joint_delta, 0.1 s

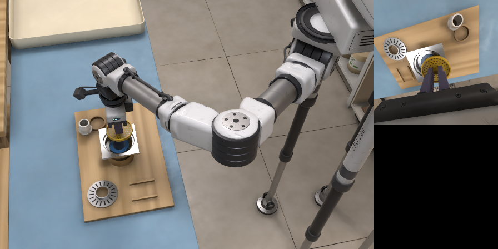R joints -48 99 98 106 -97 -80 -56, 728 -33 124, 0 0 -100, 0 -100 0, 11. Torso joints 672. Base. Camera 705 743 1156, -12 -59 -80, -98 18 2

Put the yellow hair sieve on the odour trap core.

R485493505492509500523489
